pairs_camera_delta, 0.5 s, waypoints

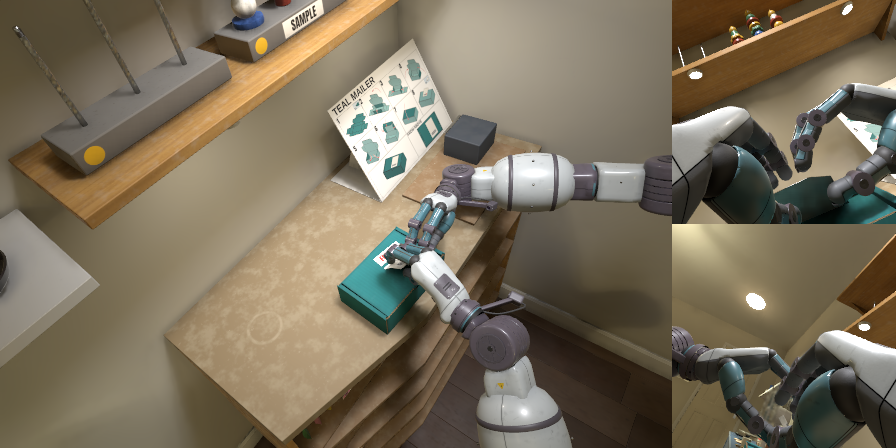R 190 57 911, -42 89 -19, -42 -37 -83, 26, tips 22 35 153, 30 81 155, 6 82 154. L 146 87 894, -41 -7 91, 55 78 30, 30, tips 21 -32 154, 29 -83 155, 6 -83 155. Base. Camera 1722, -14 -66 -74

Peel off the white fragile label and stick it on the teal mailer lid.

R: position x=+0 y=+0 z=+0 grip=+1 thumb thumb_x=+0 thumb_y=+0 thumb_z=+0 index index_x=+0 index_y=+0 index_z=+0 middle middle_x=+0 middle_y=+0 middle_z=+1 | L: position x=-1 y=-1 z=+2 grip=-14 thumb thumb_x=+0 thumb_y=-9 thumb_z=+0 index index_x=+0 index_y=+7 index_z=+0 middle middle_x=+0 middle_y=+7 middle_z=+0 | base forward=+0 left=+0 turn_left=+0.0
